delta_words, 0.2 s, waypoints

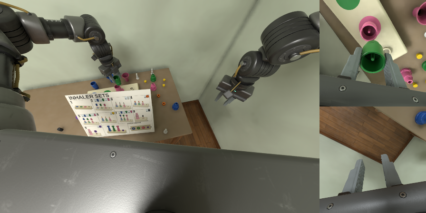R 290 428 260, 0 100 0, -82 0 57, 31. L -275 515 476, 0 100 0, 58 0 82, 38. Camera 1540, 0 88 47, 100 0 0

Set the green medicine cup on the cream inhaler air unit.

R right 0 L left 54 down 9 near 9 tipaway 0 close 4
